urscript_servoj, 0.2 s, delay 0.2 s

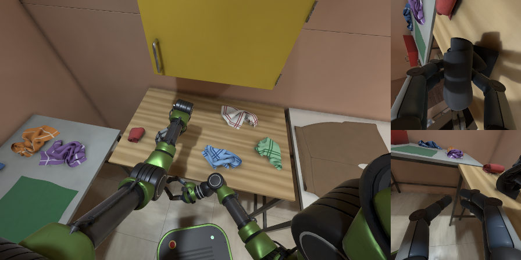R joints -18 -17 95 72 -80 -13, 367 79 800, 48 85 -21, 87 -42 26, 14, tips 0 -16 145, 12 15 147, -12 15 147. L joints -26 35 59 -9 -102 130, 580 90 850, -21 76 -62, 16 -59 -79, 21, tips 0 20 145, 12 -19 147, -12 -19 147. Torso joints 600. Base. Head -9 54. Camera 105 -12 1595, 57 -9 -82, -15 -99 0
servoj([-0.3217, -0.2987, 1.6644, 1.2648, -1.3966, -0.2265]) # right
rq_move(227) # right
set_thumb([0.000, -0.016, 0.145]) # right
set_index([0.012, 0.015, 0.147]) # right
set_middle([-0.012, 0.015, 0.147]) # right
servoj([-0.4511, 0.6184, 1.0217, -0.1617, -1.7743, 2.2661]) # left
rq_move(212) # left
set_thumb([0.000, 0.020, 0.145]) # left
set_index([0.012, -0.019, 0.147]) # left
set_middle([-0.012, -0.019, 0.147]) # left
set_torso([0.600])
set_base([0.000, 0.000, 0.0000])
set_head([-0.1517, 0.9508])

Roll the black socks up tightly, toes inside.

set_thumb([0.000, -0.017, 0.146]) # right
servoj([-0.4626, 0.5583, 1.1152, -0.1967, -1.7671, 2.0221]) # left
rq_move(216) # left
set_thumb([0.000, 0.019, 0.145]) # left
set_index([0.012, -0.018, 0.147]) # left
set_middle([-0.012, -0.018, 0.146]) # left
set_base([0.000, 0.000, 0.0003])
set_head([-0.1517, 0.9495])
